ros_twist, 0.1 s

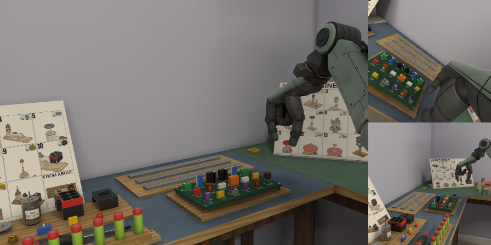R 382 -299 913, 2 -1 -100, 89 -45 2, 23, tips 19 27 149, 20 86 150, 8 52 87, -14 48 79. Base. Camera 130 513 1104, 56 -81 -18, -83 -56 -4

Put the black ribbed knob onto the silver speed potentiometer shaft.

twist: {linear: {x: -0.034, y: 0.009, z: 0.037}, angular: {x: 0.00, y: 0.00, z: 0.00}}
gripper: {position: 0.024}
thumb: {thumb_x: 0.000, thumb_y: 0.000, thumb_z: 0.000}
index: {index_x: 0.000, index_y: 0.000, index_z: 0.000}
middle: {middle_x: 0.000, middle_y: -0.002, middle_z: 0.017}
ring: {ring_x: 0.000, ring_y: 0.000, ring_z: 0.000}
cmd_vel: {linear: {x: 0.000, y: 0.000}, angular: {z: 0.00}}
